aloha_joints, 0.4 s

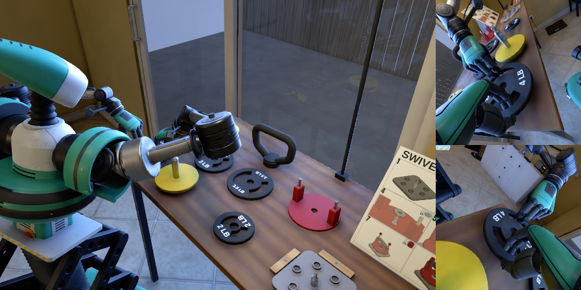R joints -36 120 41 120 137 -42 -61, 429 -130 37, 0 5 -100, 1 100 5, 13, tips 15 37 124, 24 65 125, 6 65 125, -10 41 57, -22 41 52. L joints 95 51 -84 119 101 -55 -29, 430 27 36, 1 -5 -100, 0 100 -5, 13, tips 15 -37 124, 23 -64 125, 6 -65 125, -10 -41 57, -22 -41 51. Torso joints 148. Base. Camera -407 -813 803, 72 40 -56, 47 -88 -3
[1.649, 0.897, -1.460, 2.069, 1.765, -0.961, -0.499, 0.13, 0.015, -0.037, 0.124, 0.023, -0.064, 0.125, 0.006, -0.065, 0.125, -0.010, -0.041, 0.057, -0.022, -0.041, 0.051, -0.628, 2.097, 0.710, 2.103, 2.386, -0.733, -1.057, 0.13, 0.015, 0.037, 0.124, 0.024, 0.065, 0.125, 0.006, 0.065, 0.125, -0.010, 0.041, 0.057, -0.022, 0.041, 0.052, 0.148, 0.000, 0.000, 0.000]

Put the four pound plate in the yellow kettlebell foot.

[1.740, 0.897, -1.343, 2.053, 1.895, -1.101, -0.480, 0.00, 0.018, -0.064, 0.110, 0.022, -0.051, 0.120, 0.005, -0.052, 0.119, -0.011, -0.043, 0.055, -0.021, -0.042, 0.051, -0.493, 2.097, 0.782, 2.096, 2.452, -0.865, -0.953, 0.00, 0.019, 0.066, 0.110, 0.022, 0.051, 0.120, 0.005, 0.052, 0.119, -0.011, 0.043, 0.056, -0.022, 0.042, 0.051, 0.149, 0.000, 0.000, 0.000]
